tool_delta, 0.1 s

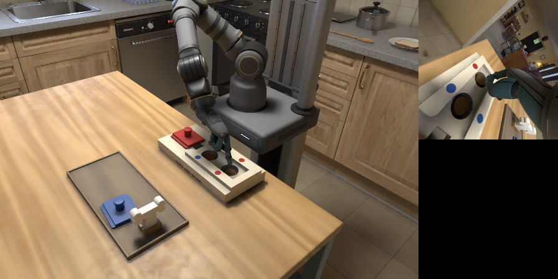R 22 501 674, -12 99 -10, 65 0 -76, 0, tips 28 66 79, 24 89 104, 5 34 54. Base. Camera 565, 1 56 83, 100 -2 0

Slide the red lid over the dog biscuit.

R504500516500500500501t500500499i500504497m500499500 B500500500
